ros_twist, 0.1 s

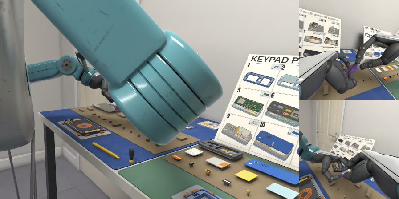R 425 13 144, 0 64 -77, 88 36 30, 0, tips 15 39 124, 25 54 125, 6 54 125. L 429 36 100, 1 -80 -60, -100 -1 0, 7, tips 19 -32 106, 22 -61 108, 6 -45 63. Base. Camera 33 -585 252, 62 77 -19, 78 -62 4

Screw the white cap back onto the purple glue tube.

right_twist: {linear: {x: -0.001, y: 0.002, z: 0.004}, angular: {x: 0.00, y: 0.32, z: -0.39}}
right_gripper: {position: 0.000}
right_thumb: {thumb_x: 0.000, thumb_y: 0.000, thumb_z: 0.000}
right_index: {index_x: 0.000, index_y: 0.000, index_z: 0.000}
right_middle: {middle_x: 0.000, middle_y: 0.000, middle_z: 0.000}
left_twist: {linear: {x: 0.000, y: 0.000, z: 0.000}, angular: {x: 0.00, y: 0.00, z: 0.00}}
left_gripper: {position: 0.000}
left_thumb: {thumb_x: 0.000, thumb_y: 0.000, thumb_z: 0.000}
left_index: {index_x: 0.000, index_y: 0.000, index_z: 0.000}
left_middle: {middle_x: 0.000, middle_y: 0.000, middle_z: 0.000}
cmd_vel: {linear: {x: 0.000, y: 0.000}, angular: {z: 0.00}}
